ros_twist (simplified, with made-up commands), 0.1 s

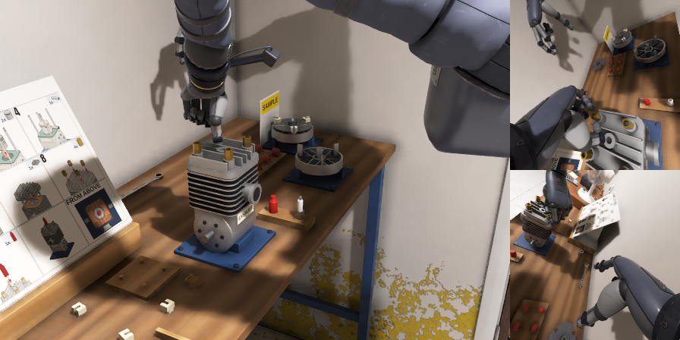R 600 -326 1092, 0 0 -100, 48 88 0, 96, tips 15 -12 123, 24 104 125, 7 106 125, -10 40 66, -21 39 59. L 495 -64 1001, 1 0 -100, -43 90 0, 12, tips 18 -28 107, 17 -67 108, 6 -43 74, -10 -40 66, -22 -39 60. Base. Camera 176 841 1380, 24 -88 -42, -97 -25 -1

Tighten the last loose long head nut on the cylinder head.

right_twist: {linear: {x: 0.000, y: 0.000, z: 0.000}, angular: {x: 0.00, y: 0.00, z: 0.00}}
right_gripper: {position: 0.096}
right_thumb: {thumb_x: 0.000, thumb_y: 0.000, thumb_z: 0.000}
right_index: {index_x: 0.000, index_y: 0.000, index_z: 0.000}
right_middle: {middle_x: 0.000, middle_y: 0.000, middle_z: 0.000}
right_ring: {ring_x: 0.000, ring_y: 0.000, ring_z: 0.000}
right_little: {little_x: 0.000, little_y: 0.000, little_z: 0.000}
left_twist: {linear: {x: 0.000, y: 0.000, z: 0.000}, angular: {x: 0.00, y: 0.00, z: 0.00}}
left_gripper: {position: 0.012}
left_thumb: {thumb_x: 0.000, thumb_y: 0.000, thumb_z: 0.000}
left_index: {index_x: 0.000, index_y: 0.000, index_z: 0.000}
left_middle: {middle_x: 0.000, middle_y: 0.000, middle_z: 0.000}
left_ring: {ring_x: 0.000, ring_y: 0.000, ring_z: 0.000}
left_little: {little_x: 0.000, little_y: 0.000, little_z: 0.000}
cmd_vel: {linear: {x: 0.000, y: 0.000}, angular: {z: 0.00}}
